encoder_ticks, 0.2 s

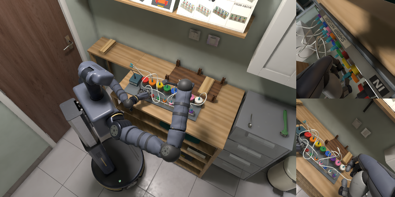R joints 139 63 -104 103 116 -78 5, 470 -259 1288, 0 0 -100, 79 61 0, 10, tips 18 29 106, 18 65 108, 7 43 74, -10 40 66, -22 39 60. L joints 36 27 -87 124 -45 -102 -6, 454 111 952, 69 71 -12, -71 70 10, 2, tips 19 -34 107, 18 -57 108, 7 -45 62, -10 -44 56, -22 -42 51. Torso joints 721. Base. Camera -60 -730 2204, 31 49 -81, 83 -56 -3
3633,2768,869,3216,3363,1164,2108,10,18,29,106,18,65,108,7,43,74,-10,40,66,-22,39,60,2454,2352,1060,3462,1536,888,1978,2,19,-34,107,18,-57,108,7,-45,62,-10,-44,56,-22,-42,51,721,0,0,2048

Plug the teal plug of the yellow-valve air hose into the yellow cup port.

3632,2767,869,3214,3364,1164,2107,10,18,29,106,18,65,108,7,43,74,-10,40,66,-21,39,59,2450,2352,1058,3453,1533,895,1986,0,20,-42,103,20,-49,103,7,-45,62,-10,-43,55,-22,-42,51,721,0,0,2048
